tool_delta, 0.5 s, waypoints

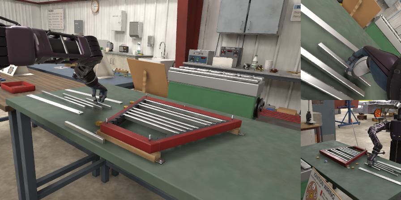R -249 316 1037, 0 100 0, 61 0 80, 8, tips 13 27 104, 20 48 105, 5 48 105, -8 34 54, -18 33 49. Base. Camera 335, 2 27 96, 100 -7 0

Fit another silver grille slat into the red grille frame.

R500501469500500500492t502514496i499494498m499494497r500500497l500500497 B500500500
